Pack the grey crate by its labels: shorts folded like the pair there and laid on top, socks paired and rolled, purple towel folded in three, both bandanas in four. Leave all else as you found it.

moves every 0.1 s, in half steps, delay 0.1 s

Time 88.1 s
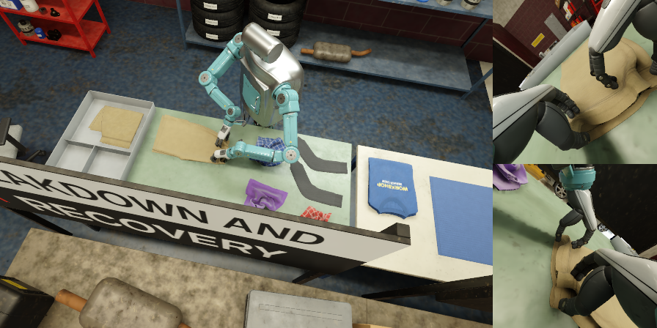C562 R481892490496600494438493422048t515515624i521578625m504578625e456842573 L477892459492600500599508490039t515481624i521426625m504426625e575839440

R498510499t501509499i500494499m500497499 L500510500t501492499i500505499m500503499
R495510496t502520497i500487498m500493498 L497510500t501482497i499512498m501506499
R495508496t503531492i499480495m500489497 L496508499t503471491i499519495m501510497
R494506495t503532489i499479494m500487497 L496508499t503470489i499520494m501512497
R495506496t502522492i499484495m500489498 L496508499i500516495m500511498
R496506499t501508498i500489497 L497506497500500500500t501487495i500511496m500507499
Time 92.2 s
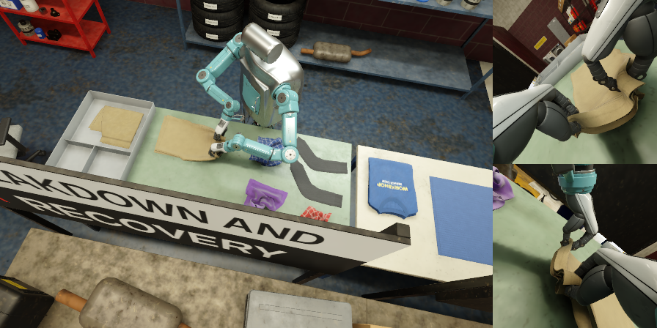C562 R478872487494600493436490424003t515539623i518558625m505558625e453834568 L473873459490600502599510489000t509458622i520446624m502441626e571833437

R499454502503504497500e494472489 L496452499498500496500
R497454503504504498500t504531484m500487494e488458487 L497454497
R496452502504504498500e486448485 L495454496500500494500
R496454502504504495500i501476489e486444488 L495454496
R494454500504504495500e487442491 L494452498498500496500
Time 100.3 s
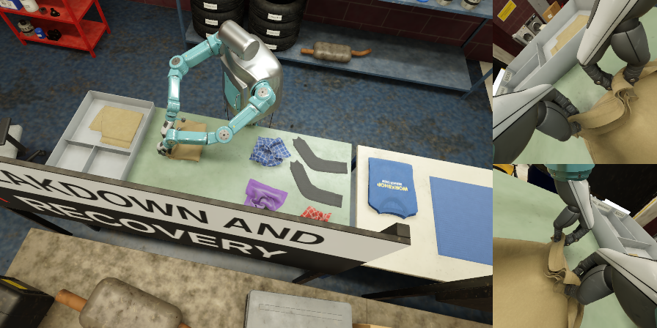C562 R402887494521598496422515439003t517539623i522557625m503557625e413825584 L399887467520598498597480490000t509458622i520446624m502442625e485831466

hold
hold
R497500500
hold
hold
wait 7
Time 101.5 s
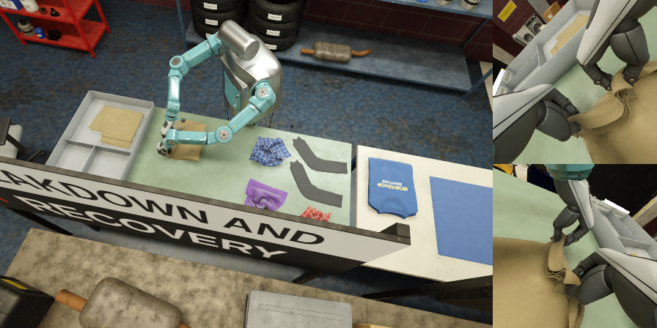C562 R402887494521598496422514439003t517539623i522557625m503557625e413825584 L399887467520598498598480490000t509458622i520446624m502442625e485831466

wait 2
R493502499502500504500t503531484i498478490m502488494 L492502501500500503500t510471486m503514494
R483502498503500508500t501522491i498485494m501492496 L483504501502500504500t509481492i500513494m502509496
R483500498504500511500t500501499i500500499m501503499 L483502501502500507500t507501500i501497500m502499499
R490498499504500511500t499496501i501502500m500502500 L489500501501500508500t506506502i501495501
R498496499502500510500t499489501i501508500m500508500 L496496502502500510500t507513502i500489501m501494499
R503492500502502510500t499493501i500504500m500504500 L500492503502500510500t505509502i500494501m500498500
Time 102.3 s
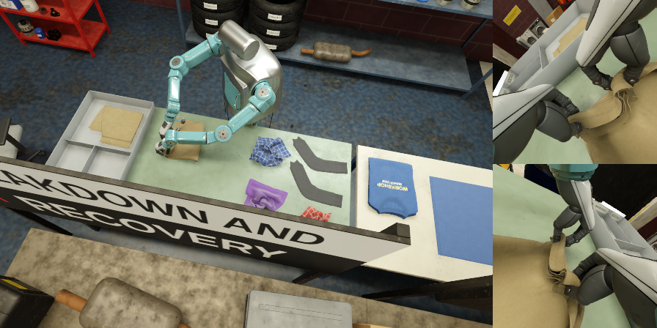C562 R398887494514599499421510439007t516537624i521559625m504559625e413824582 L396887467515599498598485490005t512462623i521443625m504440625e484831467

R503486503501504511500t499489500i500508500m500507500 L503486503501500511500t503513501i500491500m500493500
R503482503501504511500t500498500i500502500m500501500e496484499 L503482503501500511500t502508500i500498500m500498500
R503480503502504510500t500495500i500506500m500506500 L503482503501500511500t499507500i500494500m500493500
R505480504502502510500t501499500i500502500m500502500 L503480503501500511500t498500500i500498500m500498500
R506484505501502508500t500494500i500507500m500508500 L504484501502500510500t498503500i500493500m500493500
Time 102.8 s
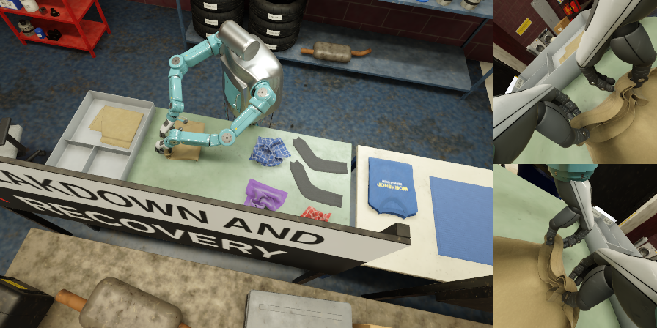C562 R399883494505600499419503442025t515526625i521567625m504566625e413821582 L396883468505600499599495490027t517476624i521434625m504434625e489834463

R505486504499504510500t500498500i500501500m500502500 L506486502502500510500t499500500i500497500m500497500
R506488505498506509500t500494500i500506500m500506500 L507488501502500510500t500506500i500493500m500493500
R510488504495504509500t500498500i500501500m500501500 L509488502502500510500t500502500i500499500m500498500e523504483
R512490505495504509500t500493500i500507500m500507500 L510490501502500510500t500507500i500494500m500494500
R514490505495504509500t500498500i500501500m500501500 L511490502501500511500t500502500i500499500m500499500
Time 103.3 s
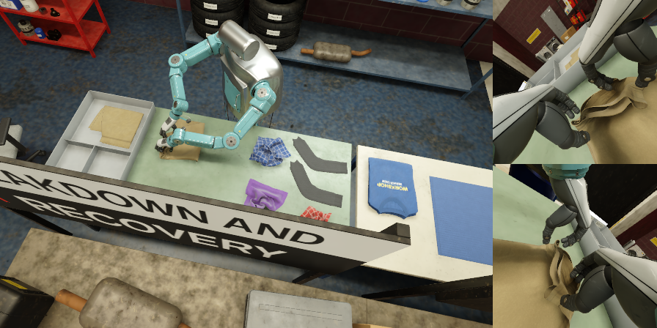C562 R400879495496600498417495444038t515521625i521573625m504573625e412820583 L397880468496600501599504490039t515480625i521426626m504426625e495836459

R517492505495506509500t500493500i500506500m500506500 L514492499501500511500t500507500i500493500m500494500
R517492505496506507500t500498500i500501500m500501500 L517492499502500510500t500501500i500499500m500499500
R520494504496504507500t500493500i500507500m500507500 L518492500502500510500t500506500i500494500m500493500
R523494504495504509500t501499500i500502500m500501500 L518492500501500508500t500502500i500499500m500498500
R523494504495506509500t501495500i500506500m500505500 L518494500501500508500t500505500i500495500m500495500
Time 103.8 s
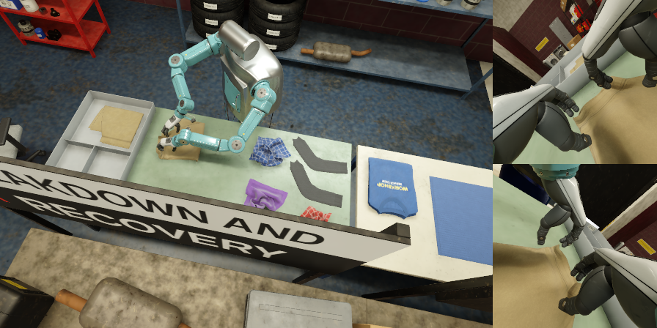C562 R404877497488599494415487449049t515515625i521579625m504579626e412821583 L401877469486599502599514490049t515485625i521421626m504421625e502839455

R523494504496506507500 L518496500501502508500
Ri500503500 L514498499
R507500501499500502500t500498500m500502500 L506500500502500501500
L500500500
hold
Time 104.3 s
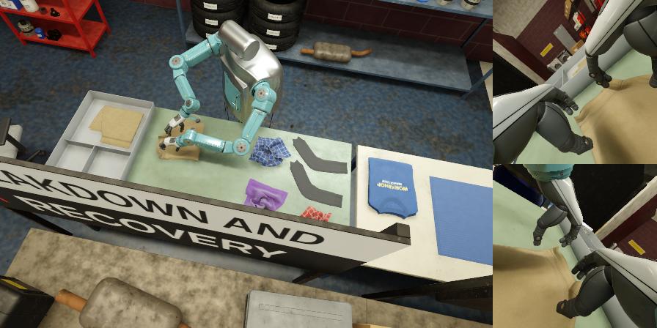C562 R408876497483598491415480452059t515510625i521584625m504584625e413822582 L404876469481598502598519489059t515490625i521416626m504416625e508841453

hold
hold
R510498506500506500500 L511498499
R524496515501512498500i500499500m500499500e502498494 L523496499
R541494526500518497500t500501500e506502490 L540496497498500499500
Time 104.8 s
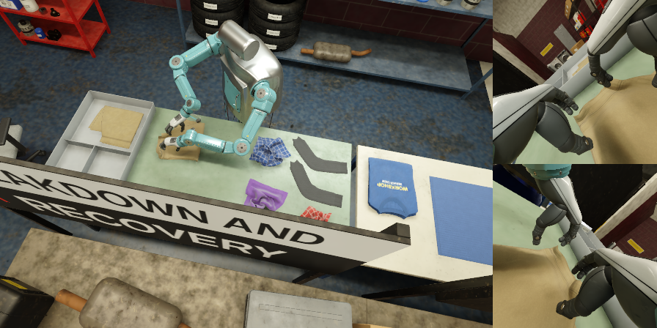C562 R410876498483598491413481454060t515509625i521584625m504584625e413823582 L406876469481598503598519490059t515490625i521416626m504416625e509841452

R553494530500524497500t500500499e510508485 L551496494500500497500t500499500
R559496533501526496500t500504500i500497500m500498500 L558496495500500497500i500501500m500501500
R560498531503526497500t500501500i500499500m500499500 L558498495498500496500i500500499m499500500
R562500530503526497500 L559500496t500495500i500503500m500501500
R563500528503526497500e528520468 L561500495501500496500t500499500i500501500m500501500
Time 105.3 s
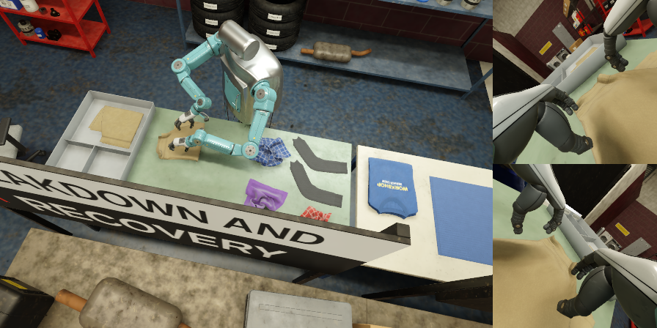C562 R424875507484599495405483474056t515512624i521582625m504583626e416826578 L420875467483599501598517490057t515489625i521417625m504416625e520841448

R570506527501526496500e523486456 L569506494501500496500
R574512525501526496500e520448441 L573512495t500502500
R568524525503528497500e526446437 L571524495500502497500
R557532523501528498500e532468445 L559534493
R535536515501520498500e526494467 L535538496500500497500
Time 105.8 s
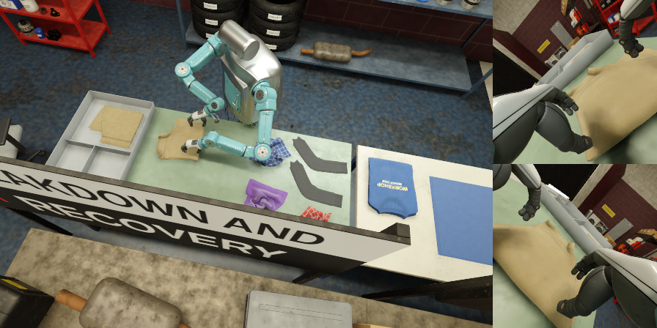C562 R442878514486599499401486497056t515511624i521582625m504583626e423821566 L438879466486599501598515489056t515488625i521418625m504417625e537839444

R516532506501512498500e516512488 L513534501
R504522501e508516499 L502520501
hold
R500500500 L498500499
hold
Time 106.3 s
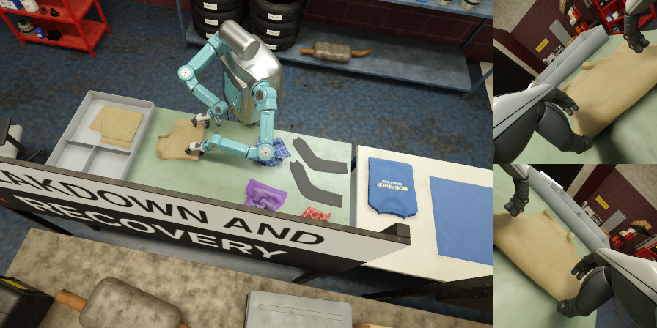C562 R445884515487599501401487505056t515511624i521582625m504583626e427822562 L441884466486599501598514489056t515489625i521418625m504417625e541839444

hold
L500500500
hold
R500506500500502500500 L500506500
R497514500 L500514500
R497520500 L499522502
R496522502 L497524500
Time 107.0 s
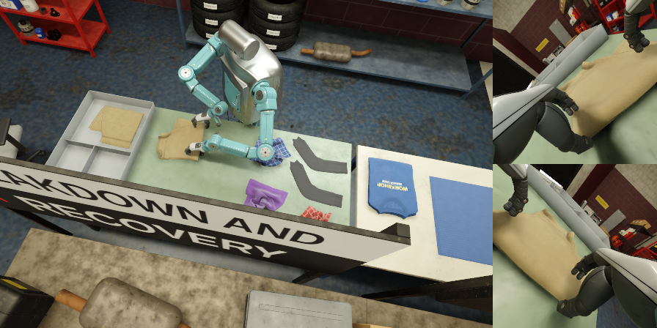C562 R445885515487599501401487506056t515511624i521582625m504583626e427823562 L441885466486599501599514489056t515489625i521418625m504417625e541840444

R496524502 L497524500
R496524502 L499524502
R497522500500502500500 L499524502
R497522500 L500524500
R497520500 L498520499
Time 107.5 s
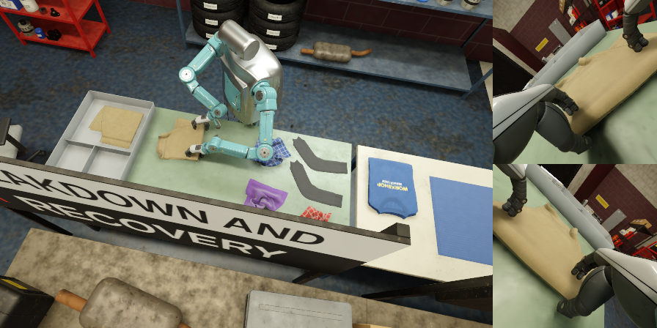C562 R444891516487599501401487507056t515511624i521582625m504583626e428826563 L440892466486599501599514489056t515489625i521418625m504417625e541842446

R496516502 L500520500
R496512502500500500500 L500516500
R497510500 L501512498
R499508502 L501510498
R499506502 Lt500499500
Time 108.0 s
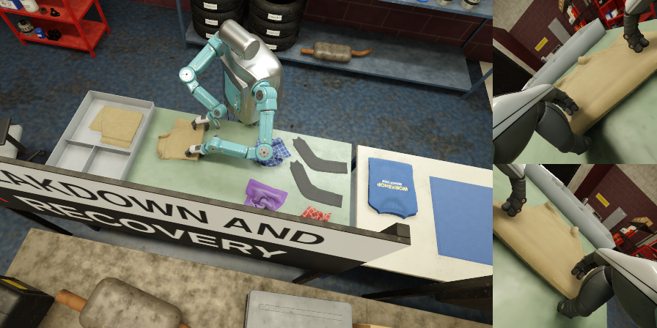C562 R444892516488599500401488507056t515511624i521582625m504583625e428826563 L440892466487599501599513489056t515489624i521418625m504418625e540842446

L501508498
L501508498500500500500i500499500
Rm501499499
hold
Rm501500500
hold
Rt499500500 Lm500501500
hold
Rm499500500 Lt500501500
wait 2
Rt500502500i500498500m500497500 Lt500498500i500503500m500503500
R497506500t500506500i500496500m500498500 L499508502t500494500i500504500m500502500
R494506500t501515498i500491499m500495499 L496508502t501485498i500509499m500505499
R492506501t502527496i499484498m500492499 L494508500t502474496i499516498m500508499
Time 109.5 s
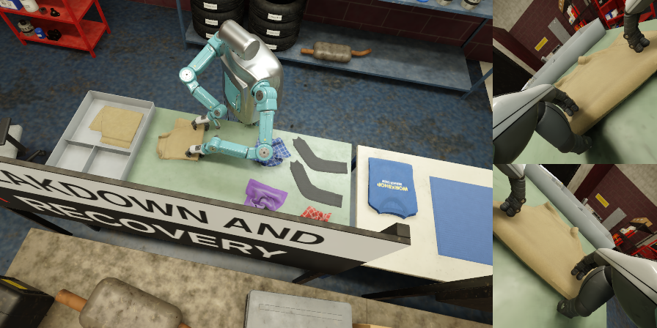C562 R444892516487599500401487507053t515513624i521580625m504581625e428826563 L440892466487599501599513489052t515487624i521420625m504420625e540843446

R492504501t502528494i499481497m500490499 L494506500t502472494i499518497m500510498
R494502500502500501500t502529491i499477495m500487498 L496504499500500503500t501479495i500517497m500510499
R496504502500500503500t501518494i500483496m500489498 L496506499t500489497m500508499
R493506502502500504500t500507498i500490498m500492499 L494506500500500503500t499499500i500506499m500505500
R493504502502500504500t500501501i500494499m500496500 L494506500500500503500t499503502i500503500
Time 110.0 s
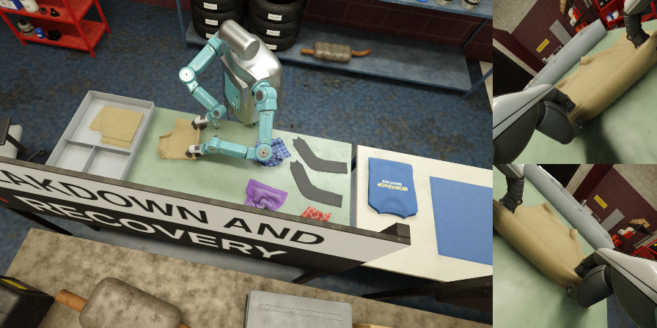C562 R442892516485599500401485507007t517542619i520563623m504566623e427826564 L438892466485599502598515489009t518459619i521437623m504433623e539843447

R493504502502500504500t499497502i500497500m500499501 L496508499500500503500t498506503i500501501m500501501
R493506502502500504500t499492503i500502501m500501501 L496508499500500503500t499503502i500501501m500502501
R493506502500500506500t498488504i501505502m500502502 L496506499502500504500t499499501i500502500m500503501
R493504502500500506500t499492503i501503502m500501502 L496508499502500504500t499496499i500503499m500504500
R494504500500500506500t499500501m500502501 L496508499500500506500t500489497i500507498m500505499
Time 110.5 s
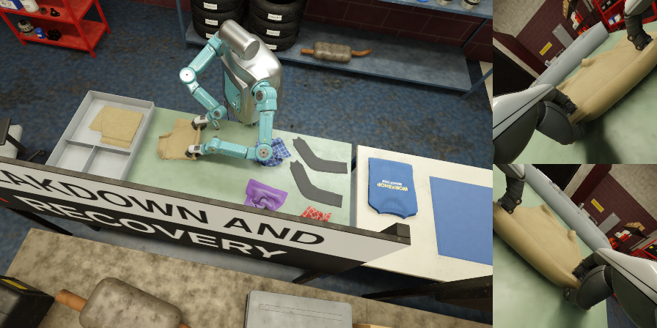C562 R441892516480598501402480507018t516531624i521563624m504566624e428826563 L437892467481598502598519489012t517464622i521439624m504435624e540844447

R494506500500500506500t500510498i500496499m500498500 L496508499500500506500t500487496i500509498m500506499
R493506502501500508500t502522493i499489496m500494498 L496506499501500508500t501479491i499515495m500508497
R493504502502500510500t503529487i499483493m500490496 L496508499501500508500t502477489i499517493m501509496
R494504500502500510500t503528486i499482492m500490496 L496508499501500508500t502475488i499518492m501509496
R494506500502500510500t503526487 L496506499501500508500i500519492
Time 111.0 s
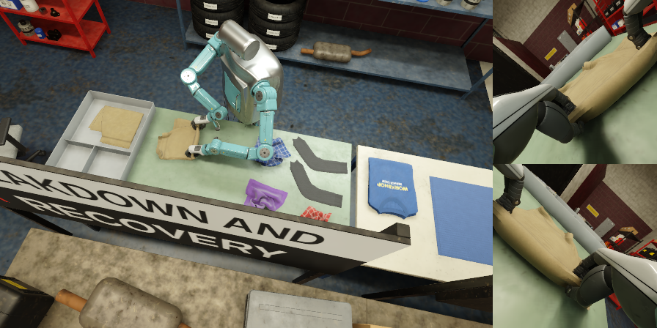C562 R439892516473596501404473507006t516540622i521560624m504562624e429827562 L435893467473596503596527489004t517460621i520441624m504440623e541845448

R493506502 L496506499t503475488m500508497
Rt504526487i500481493m501491497 L496508499t502474487i499519492m500509497
R494504500 Lt502474487i497519492
Rt503527487 L498506499m500510496
Rt503528486i498481492m500490496 Li497520492
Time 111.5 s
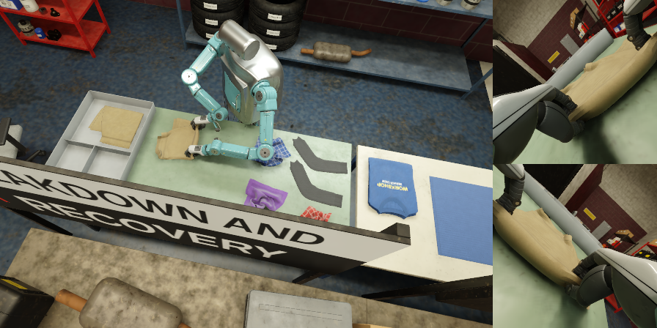C562 R438892516470595502405470507005t517540622i522559624m505561624e430827561 L434893467470595503595530489004t518460622i523441624m505441624e542846449

L498508499t502473487
R499506502i498480492
Li500521491m500510496
Lt503472486
Rt503529485m500489496
Li500522491
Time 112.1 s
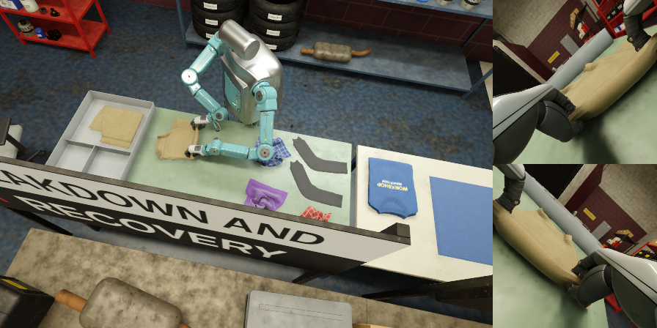C562 R438892516470595502405470507004t517540622i524558624m504561624e430827561 L434893467470595503595530489003t516460622i520441624m503442624e542846449

Lm501511496
hold
Ri496480491 Lt503471485i500522490
R497500500e497490497 L498504496
R494488500e494480495 L497494497i500522490
R492474501e488468495 L494476498501498498500
R490458502e484456497 L490458499m501511495
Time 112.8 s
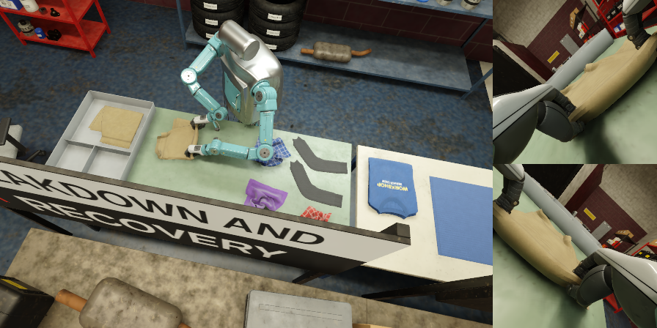C562 R438891516470595502405470506003t516541622i521559625m504560624e430825560 L434891467470595503595530489003t516460622i520442625m503443625e541846448

R489448501e483448498 L487446502t503470485
R486446501e484446500 L486442501
R486446501501500498500e485448502 L486444501
R486446501e485450505 L486446501i499523490
R486446501e486452507 L486446501
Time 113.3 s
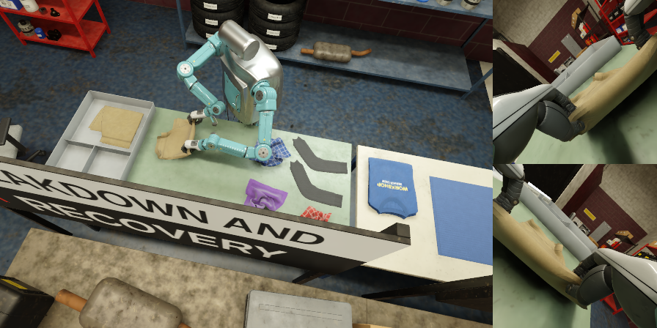C562 R434877516471596502405471506003t516541622i521559625m504560624e426812560 L430877467470595503595530490003t516460623i520442625m503443625e538842446

R486446501500502500500e488454508 L485446502
R486446501e489454509 L485446502t502469484m501512494
R485446502e488454511 L485446502501500498500
R485446502e489456512 L485446502
R483446501e491458513 L483446504
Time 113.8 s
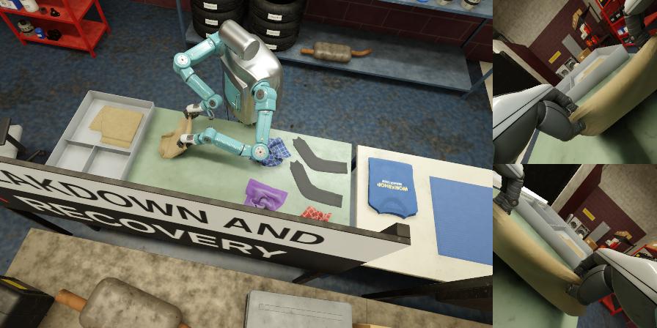C562 R430863517471596502405471507003t516541622i521559625m504560624e422800562 L427863468471596504595529490003t518461623i523443625m503443625e533838444

R483446501e491456516 L482444503t502468484m502511495
R483448501 L482446503
R480446501 L482446503
R480446501e494454519 L482448503i496523489m500512494
R485452502e501450514 L482452503m500513494
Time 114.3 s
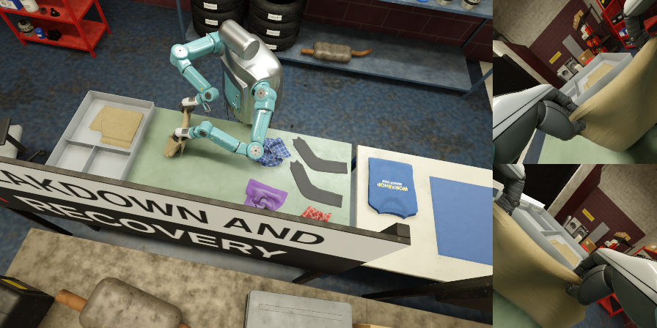C562 R425849517471596502405471507003t516541622i521559625m504560624e420789566 L422849468471596504595529490003t518461623i523442625m505442625e525834443

R487464502e502456513 L486462501
R492478501e501470508 L492476501
R497490500
hold
R500498500 L500498500
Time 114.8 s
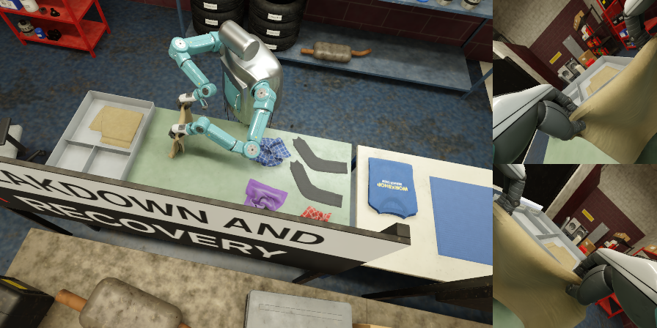C562 R423842517471596502405471507003t516541622i521559625m504560624e420780569 L419842469471596504595529490003t518461623i523442625m504443625e519831442

hold
hold
hold
R500494500e495508503 L500494500e500496503
R500482500e493508505 L502482501e500488506
